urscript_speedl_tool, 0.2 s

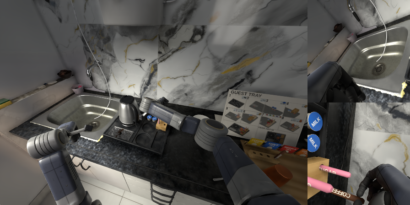R 99 486 556, 78 62 10, -18 7 98, 1, tips 18 34 106, 19 56 108, 7 44 66, -10 41 59, -21 40 53. L -382 467 333, -12 97 22, 48 25 -84, 0, tips 21 -44 80, 17 -48 125, 6 -44 74, -10 -40 66, -22 -39 60. Base. Camera 1473, 0 61 80, 100 0 0

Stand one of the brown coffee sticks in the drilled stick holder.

speedl(in_tool([0.041, 0.005, 0.034, 0.01, -0.01, -0.01]), a=5) # right
rq_move(255) # right
set_thumb([0.000, 0.000, 0.000]) # right
set_index([0.000, 0.000, 0.000]) # right
set_middle([0.000, 0.000, 0.000]) # right
set_ring([0.000, 0.000, 0.000]) # right
set_little([0.000, 0.000, 0.000]) # right
speedl(in_tool([0.000, 0.000, 0.000, 0.00, 0.00, 0.00]), a=5) # left
rq_move(255) # left
set_thumb([0.000, 0.000, 0.000]) # left
set_index([0.000, 0.000, 0.000]) # left
set_middle([0.000, 0.000, 0.000]) # left
set_ring([0.000, 0.000, 0.000]) # left
set_little([0.000, 0.000, 0.000]) # left
set_base([0.000, 0.000, 0.00])
